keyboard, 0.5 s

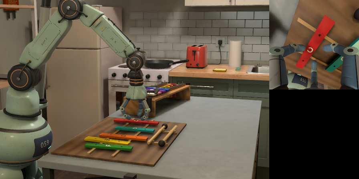R 8 441 1671, 1 100 5, -30 5 -95, 54, tips 0 -35 136, 30 18 136, -31 18 136. Base. Camera 483, 0 19 98, 100 1 0

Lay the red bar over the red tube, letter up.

> d1 f24 w2
